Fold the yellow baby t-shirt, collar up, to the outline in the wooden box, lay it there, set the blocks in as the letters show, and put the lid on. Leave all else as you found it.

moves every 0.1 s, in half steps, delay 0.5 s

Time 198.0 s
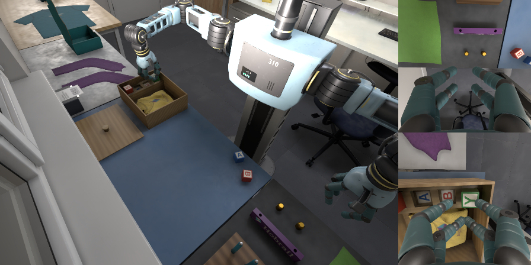C551 R449657460515598513574480564037t519472631i519525631m481505630r481495630e487602514 L593625295499600500436500577026t519521631i519479631m481479631r481521631e658597325

Ri500495500
Ri500494500
Ri500491499
Ri500491498
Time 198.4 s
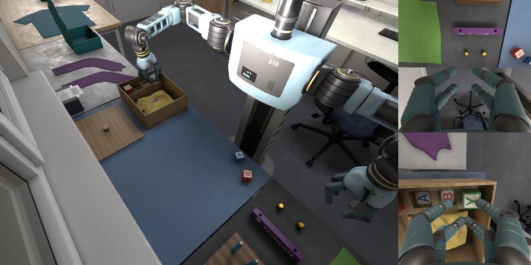C551 R449658460515598514574480564039t519472631i519527631m481505630r481495630e487602514 L593625295499600500436500577026t519521631i519479631m481479631r481521631e658597325

Ri500496499
Ri500502500
Ri500504501
Ri500504501
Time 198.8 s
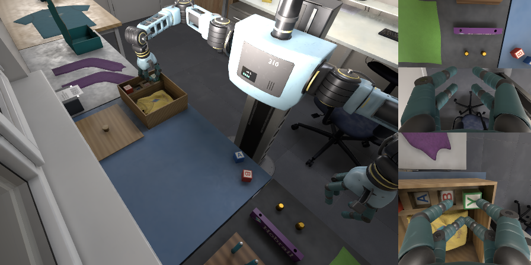C551 R450658460515598514574480564039t519472631i519528632m481505630r481495630e487602514 L593625295499600500436500577026t519521631i519479631m481479631r481521631e658597325

Rt500502500i500504500m500498497r500502497
R502496501t500492500i500513500m500532501r500468501
R502492501m500532501
R502488501i500509500
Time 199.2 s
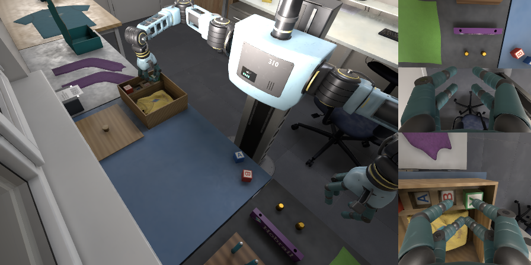C551 R449658460515598513574480564034t519472631i519522631m481505630r481495630e487602514 L593625295499600500436500577026t519521631i519479631m481479631r481521631e658597325

R502486501
R502486501498494499500m500504500
R502484501497486498500e502506501
R501484498495474497500r500501500e500508500
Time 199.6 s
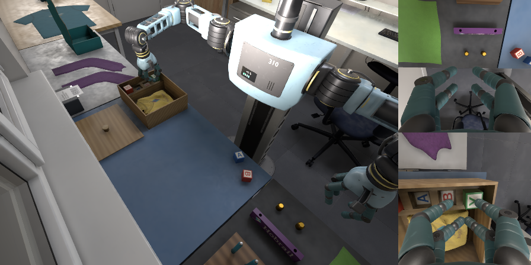C551 R449658460515598513574480564040t519472631i519527631m481510630r481490630e487602514 L593625295499600500436500577026t519521631i519479631m481479631r481521631e658597325

R501484498493464496500r500501500
R501484498493460496500
R501484498492458497500
R502484497492458497500
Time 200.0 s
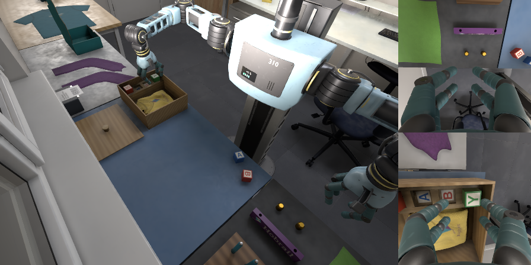C551 R449656460515598513573480565055t519464631i519536631m481536631r481463631e488602514 L593625295499600500436500577026t519521631i519479631m481479631r481521631e658597325

R500486496492458497500
R502490497495470497500
hold
hold
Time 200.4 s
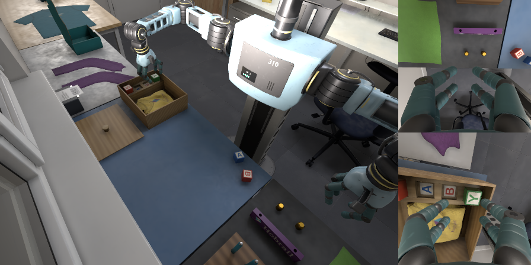C551 R449654460515598513561481577055t519464631i519536631m481536631r481464631e488602514 L593625295499600500436500577026t519521631i519479631m481479631r481521631e658598325

hold
hold
R500496496498486499500
R501492491494472499500
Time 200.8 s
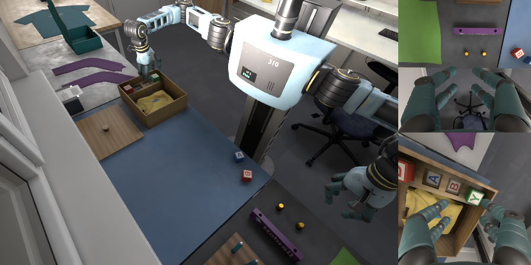C551 R449651459514598512541484590055t519464631i519536631m481536631r481464631e487602514 L593625295499600500436500577026t519521631i519479631m481479631r481521631e658598325

R503488480492462497500
R505488473492458497500
R507488462492458497500
R510488454493456496500
R513490445493456496500
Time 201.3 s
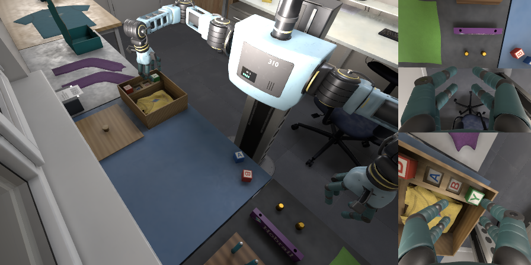C551 R449651458514598512535484592055t519464631i519536631m481536631r481464631e487602513 L593625295499600500436500577026t519521631i519479631m481479631r481521631e658598325

R517490440494456499500
R520492434492458497500
R524492432492458497500
R528494433492458497500
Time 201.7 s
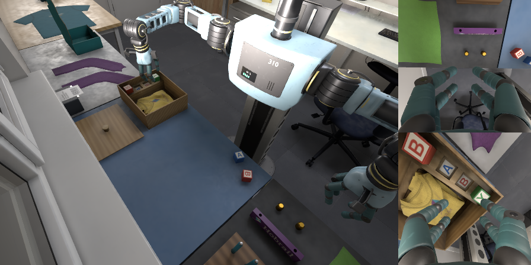C551 R450649453513599511511488599055t519464631i519536631m481536631r481464631e484601511 L593625295499600500436500577026t519521631i519479631m481479631r481521631e658598325

R533496436492456497500
R540498436492456497500
R544500433492458497500
R549500429494458499500
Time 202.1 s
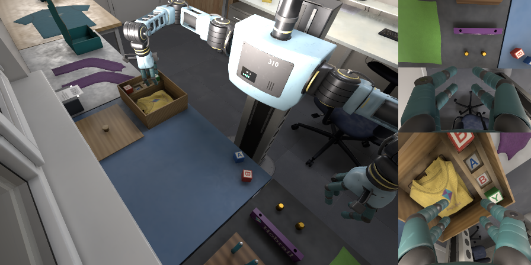C551 R453648443512599510485491599055t519464631i519536631m481536631r481464631e477600505 L593625295499600500436500577026t519521631i519479631m481479631r481521631e658598325

R553500427495458497500
R557500425495456497500e460486435
R560500422493456496500e462484429
R561502425492456497500e466480427
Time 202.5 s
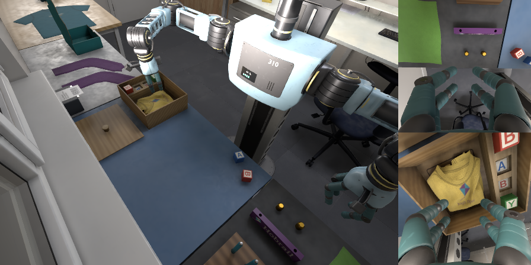C551 R458647431511599509461495592055t519464631i519536631m481536631r481464631e471599499 L593625295499600500436500577026t519521631i519479631m481479631r481521631e658598325

R560502427492458497500e468486426
R561502432492458497500
R562504435492458497500
R564506439494458499500
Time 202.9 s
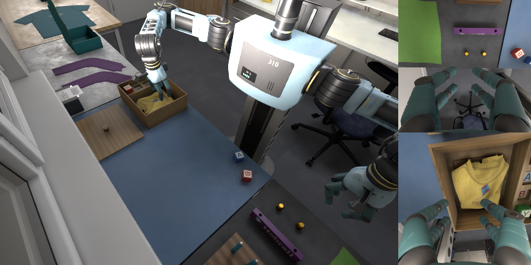C551 R466647420510599510441498581055t519464631i519536631m481536631r481464631e466598491 L593625295499600500436500577026t519521631i519479631m481479631r481521631e658597325

R568508441494456499500
R570510445495456497500
R572512446493456496500
R572512448493458496500e497496418
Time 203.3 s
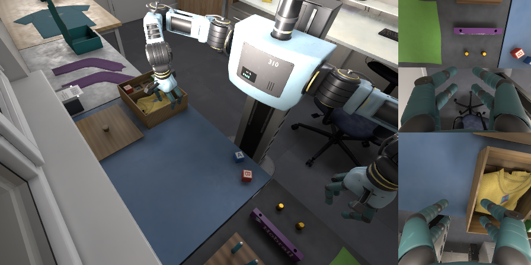C551 R477648406509599508421502561055t519464631i519536631m481536631r481464631e459595475 L593625295499600500436500577026t519521631i519479631m481479631r481521631e658598325

R573514451494458499500
R572514453494458499500
R571516455494456499500
R567514457494456499500
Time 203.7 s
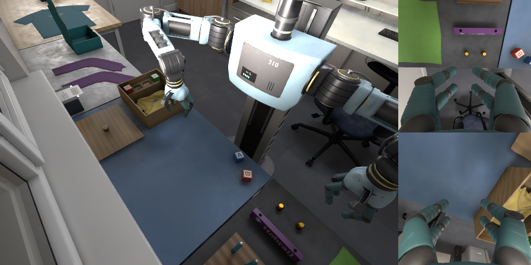C551 R487649396507599508409503541055t519464631i519536631m481536631r481464631e457594464 L593625295499600500436500577026t519521631i519479631m481479631r481521631e658598325

R566514459494456499500
R563514459494458499500
R561514458495458497500
R561512458495456497500
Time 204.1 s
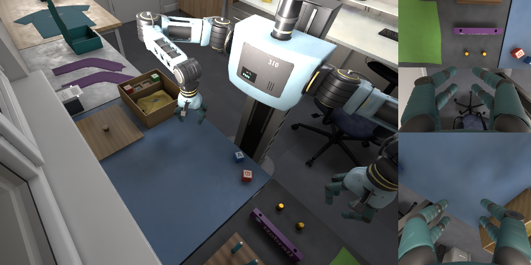C551 R499651387507600507402505517055t519464631i519536631m481536631r481464631e456594449 L593625295499600500436500577026t519521631i519479631m481479631r481521631e658598325

R561512458494456499500
R561512458496456500500
R560512460496458500500e536500435
R558512461496456500500
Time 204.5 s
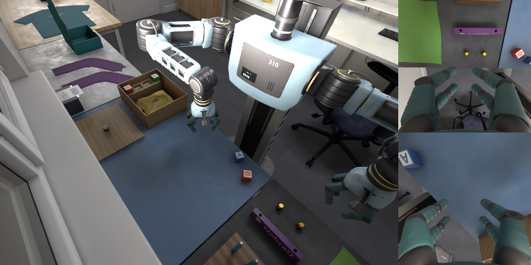C551 R512654379505600506401506488055t519464631i519536631m481536631r481464631e460596432 L593625295499600500436500577026t519521631i519479631m481479631r481521631e658598325

R556512464494456499500
R552512466494456499500
R548510469496458500500
R543510473496458500500
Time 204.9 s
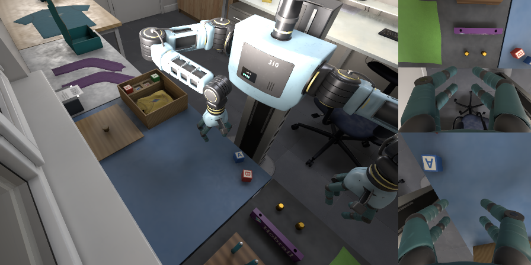C551 R521656372505600505406506466055t519464631i519536631m481536631r481464631e464597423 L593625295499600500436500577026t519521631i519479631m481479631r481521631e658598325

R538510477496456500500
R529510483496456500500
R523510486496456500500
R517508492496458500500
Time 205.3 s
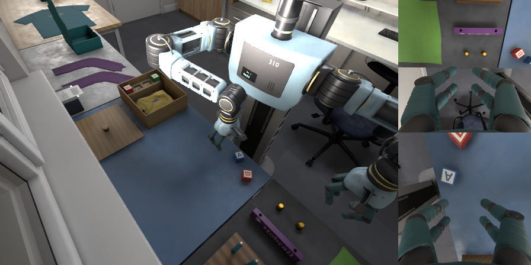C551 R532659364504600504420505440055t519464631i519536631m481536631r481464631e473597411 L593625295499600500436500577026t519521631i519479631m481479631r481521631e658598325

R512508496497458501500
R508508498497456501500
R507508497497456501500
R506506499497456501500
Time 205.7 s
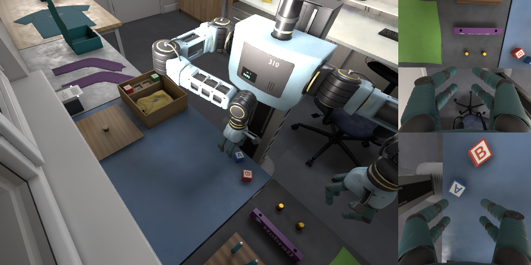C551 R538661360503600503438504422055t519464631i519536631m481536631r481464631e477599406 L593625295499600500436500577026t519521631i519479631m481479631r481521631e658598325

R506506499497456501500
R504506500497456501500
R504506500497456501500
R503504502497458501500
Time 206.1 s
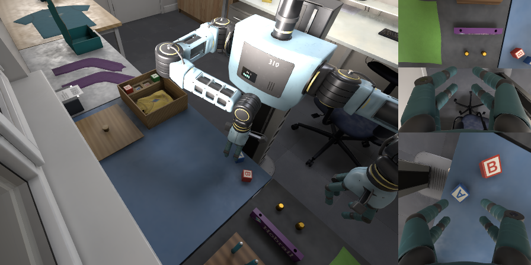C551 R540662359502600502460503408055t519464631i519536631m481536631r481464631e479599404 L593625295499600500436500577026t519521631i519479631m481479631r481521631e658598325

R503504502497458501500
R502504501499458502500
R501504503499458502500
R501502503499464502500
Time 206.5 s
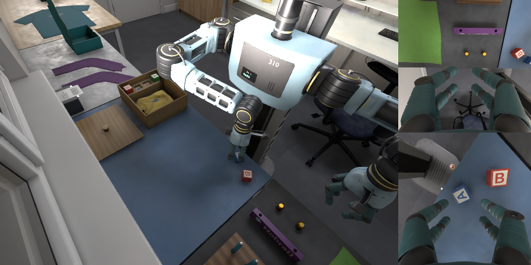C551 R541663358501600501485501401055t519464631i519536631m481536631r481464631e480600404 L593625295499600500436500577026t519521631i519479631m481479631r481521631e658598325

R501502503500472500500
R501500503500482500500
hold
hold
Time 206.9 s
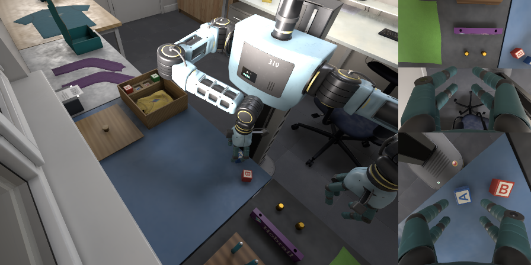C551 R541664358501600500507500400055t519464631i519536631m481536631r481464631e480600403 L593625295499600500436500577026t519521631i519479631m481479631r481521631e658598325

R499500502
hold
hold
hold
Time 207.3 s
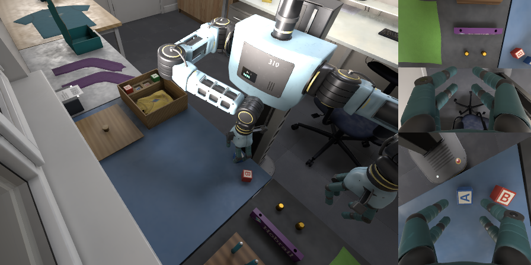C551 R541665358500600500525500403055t519464631i519536631m481536631r481464631e481600403 L593625295499600500436500577026t519521631i519479631m481479631r481521631e658598325

R501502503
R501506503
R501510503
R501514503
R499516502
R499518502
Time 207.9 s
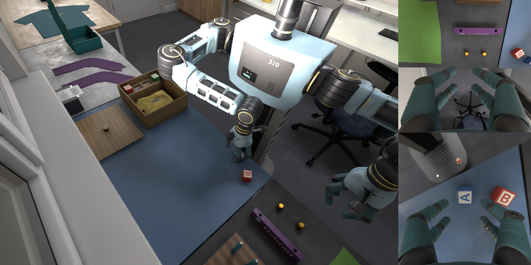C551 R541665358500600500527500404055t519464631i519536631m481536631r481464631e481600403 L593625295499600500436500577026t519521631i519479631m481479631r481521631e658598325

R499520502
R500520500
R500520500
R501518503
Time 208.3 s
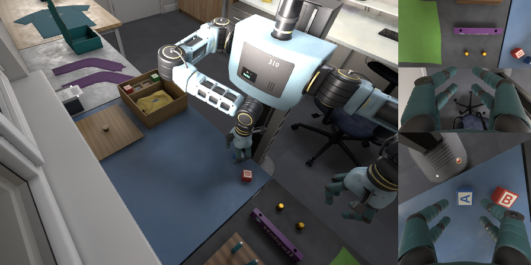C551 R541667358500600500527500404055t519464631i519536631m481536631r481464631e481601403 L593625295499600500436500577026t519521631i519479631m481479631r481521631e658598325

R501514503
R501510503
hold
R499502502
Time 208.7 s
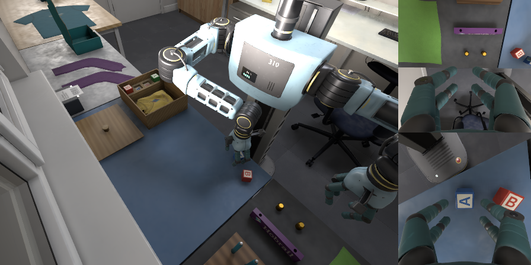C551 R541671358500600500527500404055t519464631i519536631m481536631r481464631e481603403 L593625295499600500436500577026t519521631i519479631m481479631r481521631e658598325

hold
hold
Rt500505500i500495500m500495500r500505500
hold
